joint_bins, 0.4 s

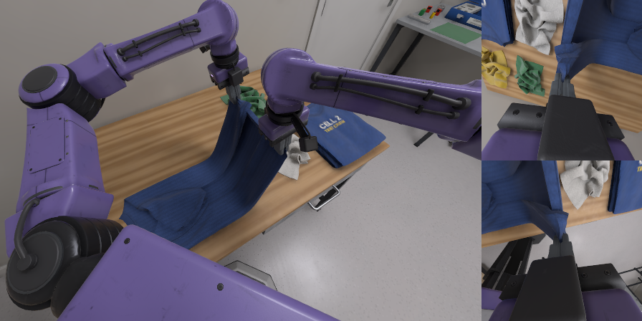R joints 119 9 79 94 -37 -106 61, 434 45 1096, 13 -10 -99, 80 -58 17, 5. L joints 105 50 88 92 -47 -108 -49, 565 227 1097, 14 -10 -99, -80 57 -17, 5. Torso joints 780. Base. Head 22 56. Camera 116 27 1484, 52 21 -83, 37 -93 0

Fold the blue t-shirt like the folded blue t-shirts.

140 104 131 133 134 129 153 8 129 171 132 172 124 133 127 6 128 128 128 128 128 128
